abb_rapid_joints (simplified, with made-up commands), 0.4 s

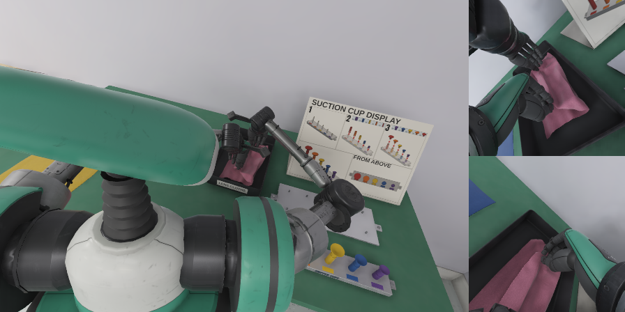R joints 77 57 -56 103 50 -80 52, 613 -274 43, 0 1 -100, 98 -21 0, 0, tips 15 44 124, 21 57 125, 4 52 126, -12 49 122, -28 52 109. L joints 108 -6 -93 84 59 -73 71, 489 -222 44, 2 0 -100, -91 42 -1, 0, tips 14 -35 123, 20 -47 124, 4 -43 124, -12 -47 122, -28 -48 109. Torso joints 161. Base. Camera -104 -114 619, 74 -10 -67, -3 -99 11
T_ROB_R: MoveAbsJ [77.4,57.2,-56.4,102.9,50.1,-79.9,51.5], v10, fine, tool0;
T_ROB_R: g_MoveTo 0.0;
T_ROB_R: Set_thumb [15.4,43.8,123.7];
T_ROB_R: Set_index [21.0,57.0,124.6];
T_ROB_R: Set_middle [3.7,52.0,125.6];
T_ROB_R: Set_ring [-12.0,49.5,121.7];
T_ROB_R: Set_little [-27.9,52.4,109.3];
T_ROB_L: MoveAbsJ [108.1,-5.6,-92.9,83.8,59.4,-72.5,70.8], v10, fine, tool0;
T_ROB_L: g_MoveTo 0.0;
T_ROB_L: Set_thumb [14.3,-35.1,123.3];
T_ROB_L: Set_index [19.9,-47.5,124.5];
T_ROB_L: Set_middle [4.3,-43.4,123.7];
T_ROB_L: Set_ring [-12.5,-46.9,121.7];
T_ROB_L: Set_little [-27.9,-48.5,108.9];
Set_torso [161.4];
Set_base [0.0,0.0,0.0];

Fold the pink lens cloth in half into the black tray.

T_ROB_R: MoveAbsJ [77.8,54.3,-57.3,102.4,47.1,-82.1,55.4], v40, fine, tool0;
T_ROB_R: Set_thumb [16.5,56.5,118.9];
T_ROB_R: Set_index [20.3,52.5,123.4];
T_ROB_R: Set_middle [4.6,48.0,124.0];
T_ROB_R: Set_ring [-12.0,49.4,121.7];
T_ROB_L: MoveAbsJ [107.8,-3.6,-93.0,85.5,59.0,-73.8,72.6], v40, fine, tool0;
T_ROB_L: Set_thumb [16.4,-44.8,120.3];
T_ROB_L: Set_index [19.6,-39.3,120.9];
T_ROB_L: Set_middle [4.7,-42.8,123.4];
T_ROB_L: Set_ring [-12.5,-47.1,121.7];
T_ROB_L: Set_little [-27.9,-48.4,108.9];
Set_base [0.0,-0.1,0.0];
